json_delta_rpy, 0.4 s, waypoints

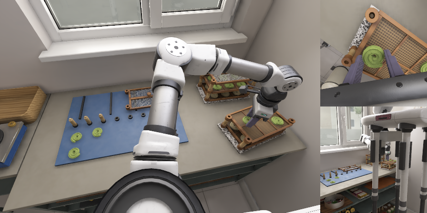R 519 -453 893, 0 0 -100, 83 -55 -1, 44. Base. Head -10 50. Camera 246 -13 1401, 63 -11 -77, -18 -98 0

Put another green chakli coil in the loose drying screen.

{"arm": {"position": {"x": -16.5, "y": -80.6, "z": -5.6}, "rotation": {"roll": -0.2, "pitch": -0.2, "yaw": 0.0}, "grip": 0.38}, "base": {"forward": -0.1, "left": 0.0, "turn_left": 0.0}}
